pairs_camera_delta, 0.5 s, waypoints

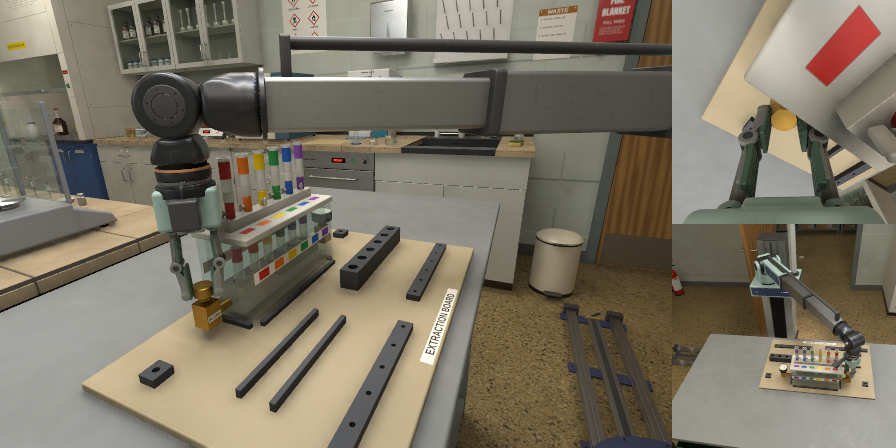R -179 81 487, 3 95 32, 97 -11 22, 27. Base. Camera 1193, -3 -95 -32

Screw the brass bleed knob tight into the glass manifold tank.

position x=+0 y=+3 z=+2 rotation rx=+2.3 ry=+67.0 rz=+22.3 grip=-26 | base forward=+0 left=+0 turn_left=+0.0
